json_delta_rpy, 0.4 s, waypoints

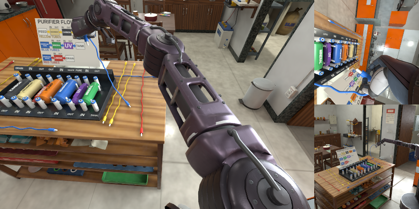R 770 -231 380, 74 -26 -62, 35 94 2, 3, tips 15 27 90, 16 48 91, 6 38 53, -9 36 47, -18 35 43. Base. Head -41 46. Camera 113 -55 615, 53 -45 -72, -65 -76 0

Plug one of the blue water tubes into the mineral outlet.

{"arm": {"position": {"x": -8.3, "y": -1.4, "z": 0.7}, "rotation": {"roll": 0.0, "pitch": -0.1, "yaw": 0.0}, "grip": 0.00, "thumb": {"thumb_x": 3.1, "thumb_y": 19.4, "thumb_z": -10.3}, "index": {"index_x": 3.9, "index_y": -18.7, "index_z": -13.9}, "middle": {"middle_x": 0.0, "middle_y": 0.1, "middle_z": 0.0}, "ring": {"ring_x": 0.6, "ring_y": -1.5, "ring_z": 0.5}, "little": {"little_x": 0.6, "little_y": -1.0, "little_z": 0.9}}, "base": {"forward": 7.6, "left": 0.1, "turn_left": 0.0}}
